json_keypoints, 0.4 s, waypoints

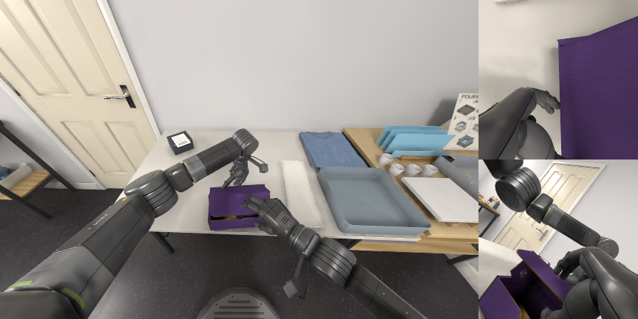R 331 -40 952, 50 49 -71, 52 49 70, 55, tips 15 12 124, 23 81 125, 7 81 125, -10 40 66, -22 39 59. L 505 32 874, -31 58 -75, -61 48 63, 81, tips 15 1 124, 24 -95 126, 6 -95 125, -10 -40 66, -22 -40 60. Base. Head 0 41. Camera 88 -2 1407, 73 0 -68, 0 -100 0
{"right": {"points": [271.1, -99.4, 1037.7, 311.9, -58.8, 926.0, 350.4, -22.0, 978.3], "thumb": [15.5, 11.7, 124.3], "index": [23.3, 81.4, 125.1], "middle": [6.7, 81.3, 125.5], "ring": [-9.5, 39.9, 65.6], "little": [-21.5, 39.2, 59.4]}, "left": {"points": [543.1, -37.1, 964.7, 474.4, 56.6, 906.0, 536.1, 8.2, 842.9], "thumb": [14.6, 1.1, 124.3], "index": [23.5, -94.7, 125.5], "middle": [6.4, -94.5, 125.2], "ring": [-9.7, -40.5, 66.0], "little": [-21.5, -39.5, 59.6]}, "base": [0.0, 0.0, 0.000], "head": [0.001, 0.721]}

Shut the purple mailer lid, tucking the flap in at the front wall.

{"right": {"points": [279.5, -74.8, 988.1, 320.9, -34.4, 876.5, 359.0, 2.3, 928.7], "thumb": [15.6, 11.8, 124.3], "index": [23.3, 81.1, 125.1], "middle": [6.3, 80.7, 125.4], "ring": [-9.5, 39.7, 65.3], "little": [-21.3, 39.5, 59.1]}, "left": {"points": [544.0, -36.5, 963.6, 476.3, 56.2, 903.5, 536.3, 9.2, 842.6], "thumb": [18.3, -2.1, 125.1], "index": [23.6, -95.0, 125.7], "middle": [6.4, -94.7, 125.2], "ring": [-9.7, -40.5, 65.4], "little": [-21.4, -39.5, 59.7]}, "base": [0.1, -0.3, 0.000]}
